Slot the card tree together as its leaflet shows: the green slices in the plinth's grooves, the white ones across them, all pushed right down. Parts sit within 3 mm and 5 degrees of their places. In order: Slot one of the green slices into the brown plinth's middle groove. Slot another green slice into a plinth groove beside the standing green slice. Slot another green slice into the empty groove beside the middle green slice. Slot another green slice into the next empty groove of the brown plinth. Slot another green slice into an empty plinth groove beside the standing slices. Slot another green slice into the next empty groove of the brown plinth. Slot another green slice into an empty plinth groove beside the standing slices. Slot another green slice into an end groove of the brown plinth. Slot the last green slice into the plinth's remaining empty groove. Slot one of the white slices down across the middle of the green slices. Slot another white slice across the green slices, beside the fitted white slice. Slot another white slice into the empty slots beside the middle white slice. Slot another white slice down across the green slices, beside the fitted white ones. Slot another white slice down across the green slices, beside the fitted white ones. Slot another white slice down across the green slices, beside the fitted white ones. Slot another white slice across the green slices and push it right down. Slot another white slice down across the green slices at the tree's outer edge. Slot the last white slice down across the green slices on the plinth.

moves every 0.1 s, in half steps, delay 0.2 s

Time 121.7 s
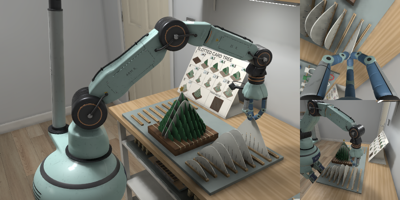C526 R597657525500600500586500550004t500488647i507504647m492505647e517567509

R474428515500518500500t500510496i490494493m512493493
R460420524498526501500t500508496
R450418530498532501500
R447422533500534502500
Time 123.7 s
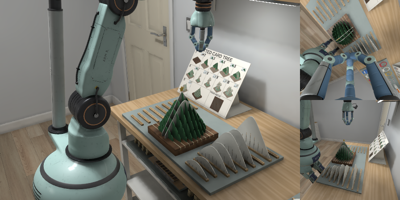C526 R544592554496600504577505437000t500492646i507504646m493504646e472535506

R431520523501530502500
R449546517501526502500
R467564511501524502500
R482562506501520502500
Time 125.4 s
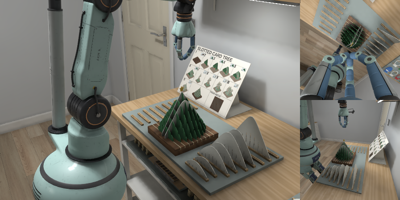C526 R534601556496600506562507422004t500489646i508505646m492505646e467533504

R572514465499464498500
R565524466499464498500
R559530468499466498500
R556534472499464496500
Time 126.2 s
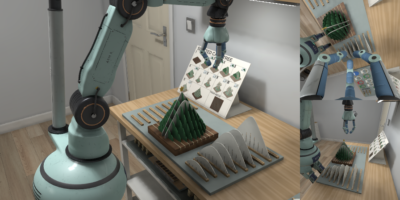C526 R563609541496600502594504466019t500483646i515509646m485509646e486542508

R549546476499464498500
R547546476499464498500
R549548476501464496500
R549548476501466496500
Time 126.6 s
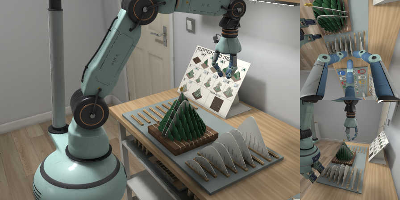C526 R574619536497600500600503493019t500483646i515509646m485509646e495547509

R550552479500466498500
R552556477500464498500
R552562477500464498500
R552564479500466498500
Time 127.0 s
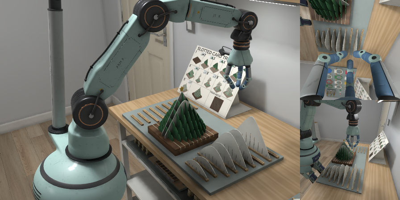C526 R585630531498600500598502520019t500483646i515509646m485509646e504554509

R547566482501468496500
R538564486501474496500
R523554491500482498500
R512542494500486498500
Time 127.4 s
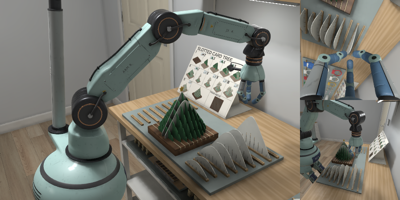C526 R596644526500600500590500544019t500483646i515509646m485509646e514564508

R504520499
R500506500
hold
R500500500
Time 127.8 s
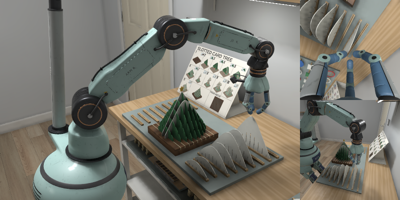C526 R598651525501600500586499551019t500483646i515509646m485509646e516566508

R500502500
R498516500
R496530499t500505500i496498500m504498500
R497532497
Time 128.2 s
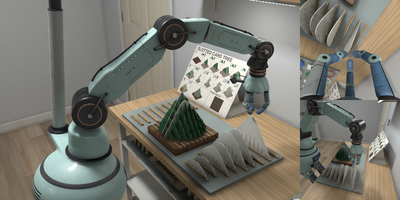C526 R598653525501600500586499551019t500483646i515509646m485509646e516566508

R497528497t500505500i496498500
R498516500t500505500i496497500m504498500
R498506500t500505500i496497500m504498500
Rt500505500i496497500m504498500
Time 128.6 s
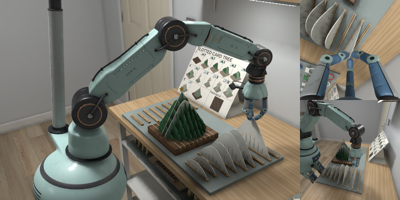C526 R597659525501600500586499551009t500488647i511506647m489507646e517567508

Rt500500499i495497500m502498500
Rt500499500i495496500m499500500
Rt500503499i498498498m502498499
Rt500507497i494496495m506496496
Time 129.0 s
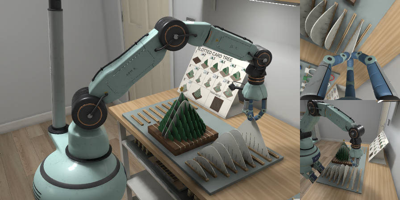C526 R597659525501600500586499551005t500490647i507505648m491506647e517567508

R500498500t500510496i491494493m510493494
R500488500t500510495i489492493m511493493
R500476500i491492494m510493494
R500470500
R500474500i493493495m507494496
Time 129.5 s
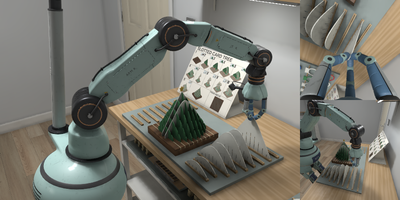C526 R597657525501600500586499551000t500492647i505505646m494505645e516566508

R500486500i492493494m508494495
R500496500500500502500
hold
hold
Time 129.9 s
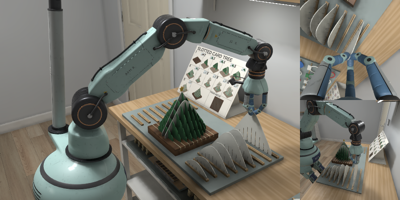C526 R597653525500600500586499551000t500491647i505505646m494505646e515565508

R495476503498506500500
R488448506498514500500
R472426514500522500500
R458416521500530502500
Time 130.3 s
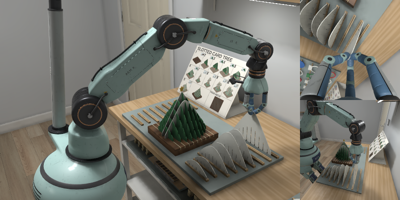C526 R596649525500600499588500548000t500491647i505505646m494505645e513563508

R451418528500534502500
R446424531500534502500
R444432530501536502500
R445436533501536502500
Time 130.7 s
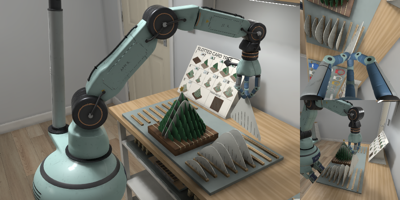C526 R587632530500600499596500527000t500491647i506505646m494505645e503553509

R448442531500534502500
R448444531500536502500
R448446531501536502500
R449446533501536502500
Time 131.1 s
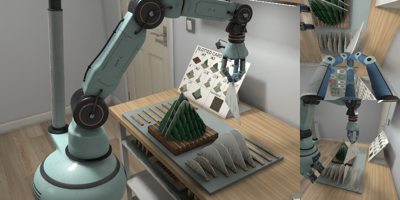C526 R575618537499600500600501500000t500491647i506505646m494505645e493546509

R451448534501536504500
R451450536501534504500
R451452536500534502500
R449452535500536502500
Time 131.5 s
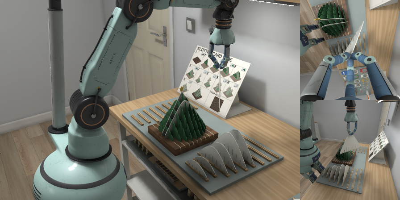C526 R564606545497600501596503472000t500491647i506505646m494505645e485541509

R445452534501536502500
R439458535501536502500
R431464533501536502500
R423472530501536502500
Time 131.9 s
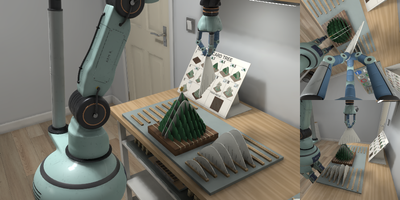C526 R552596552497600502585504448000t500491647i506505646m494505645e477537509

R421490523501534502500
R424512519501532502500
R439540515502528500500
R457560509502526500500
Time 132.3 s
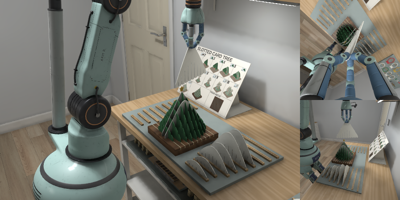C526 R535592559497600504568505427000t500491647i506505646m494505645e466533504

R475562502501522502500
R489554502501516502500
R498540501502510500500
R498530500500506500500
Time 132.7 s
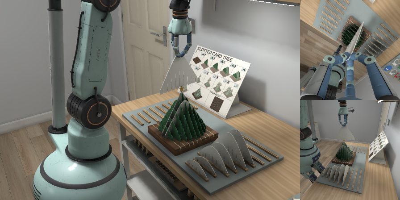C526 R527604560497600505554506416000t500491647i506505646m494505645e462532502

R500514500
R500504500
hold
hold
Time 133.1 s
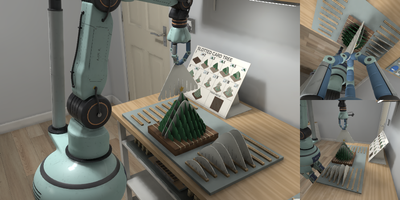C526 R527609560497600506551506414000t500491647i506505646m494505645e463532502

R501506496500502500500
R499514494
R499518496
R500524498
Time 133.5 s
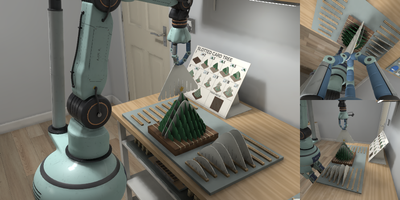C526 R527611560497600506550506414000t500491647i506505646m494505645e462532502

R500544500
R500566500
R500576500
R500572500
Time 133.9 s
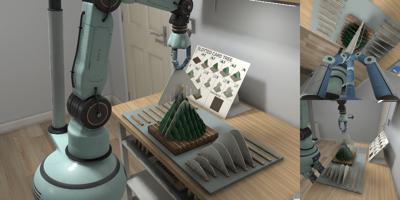C526 R526618560497600506550506414000t500491647i506505646m494505645e464533503

R500552500
R500532500
R498512500
hold
